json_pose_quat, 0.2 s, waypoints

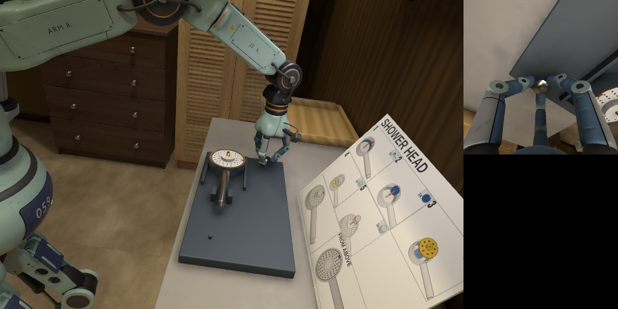R 612 176 43, 1 1 -100, -100 2 -1, 23, tips 0 -20 146, 18 10 146, -17 9 146. Base. Camera 379 -595 521, 14 84 -52, 99 -10 12
{"arm": {"position": [0.612, 0.176, 0.043], "rotation": [0.005, -0.701, 0.714, -0.001], "gripper": 0.023, "thumb": [0.000, -0.020, 0.146], "index": [0.018, 0.010, 0.146], "middle": [-0.017, 0.009, 0.146]}, "base": [0.000, 0.000, 0.000]}

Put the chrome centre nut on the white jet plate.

{"arm": {"position": [0.611, 0.176, 0.070], "gripper": 0.008, "thumb": [0.000, -0.008, 0.141], "index": [0.003, 0.002, 0.138], "middle": [-0.001, 0.000, 0.138]}}
